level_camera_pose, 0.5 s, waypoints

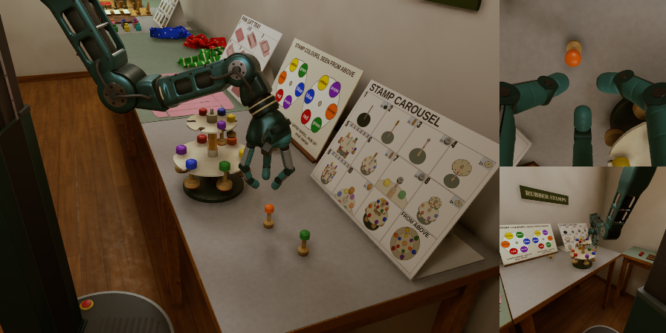R 46 475 784, -1 100 0, -83 -1 56, 32, tips 0 -24 152, 21 12 152, -21 12 153. Base. Camera 1451, 1 49 87, 100 -2 0
R511619446499600500417499556032t500500500i500500500m500500500 B500500500

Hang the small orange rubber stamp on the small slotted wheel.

R515625442500600500417500556032
